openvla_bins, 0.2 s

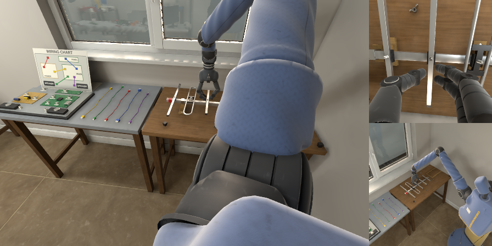R 143 -162 1055, 6 78 63, -98 -7 17, 19, tips 0 -21 177, 15 20 178, -15 20 178. Base. Head -63 40. Camera 653, 0 -76 -65

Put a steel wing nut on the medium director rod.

129 127 127 128 128 128 32 128 128 128 128 128 128 128 128 128 128 128 128 128 128
